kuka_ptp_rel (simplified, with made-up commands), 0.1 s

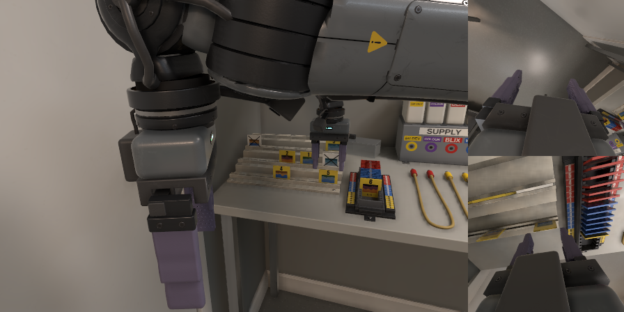R joints 55 64 -112 108 -40 -28 -125, 266 -343 78, 0 0 -100, -93 36 0, 57. L joints 20 -5 1 85 -17 -106 17, 539 199 221, 0 0 -100, 0 -100 0, 94. Torso joints 786. Base. Camera 487 438 397, 4 -94 -34, -100 -2 -6

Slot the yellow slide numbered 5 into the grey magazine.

R: PTP_REL {A1 -0.35, A2 -0.45, A3 -0.03, A4 -0.63, A5 0.43, A6 0.07, A7 -0.19}
